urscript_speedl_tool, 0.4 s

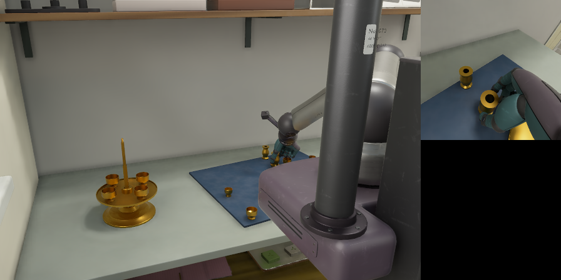R 244 530 1271, -33 91 26, 62 0 78, 19, tips 15 23 125, 15 70 125, 7 44 75, -10 40 66, -21 39 59. Base. Camera 569, 0 34 94, 100 1 0

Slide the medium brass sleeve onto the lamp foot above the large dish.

speedl(in_tool([0.000, 0.000, 0.000, 0.00, 0.00, 0.00]), a=5)
rq_move(252)
set_thumb([0.003, 0.029, -0.007])
set_index([0.002, -0.027, -0.007])
set_middle([0.000, 0.000, -0.008])
set_ring([0.000, 0.000, -0.008])
set_little([-0.001, 0.000, -0.007])
set_base([0.000, 0.000, 0.000])
